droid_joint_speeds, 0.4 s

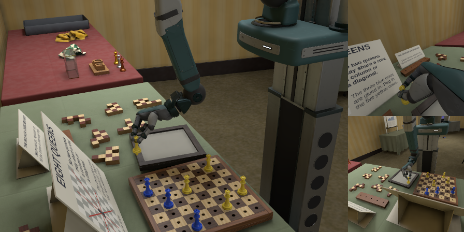R joints 8 77 121 -79 65, 529 -28 129, 65 46 -60, 58 -81 0, 0, tips 15 35 125, 17 55 126, 6 45 65. Torso joints 820. Base. Camera 772 936 686, -32 -84 -44, -93 38 -3

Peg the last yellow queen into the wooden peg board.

[-0.26, 0.22, 0.37, -0.59, 0.00, 1.00, 0.000, 0.000, 0.000, 0.000, 0.000, 0.000, 0.000, 0.000, 0.000, 0.000, 0.000, 0.000, 0.000]
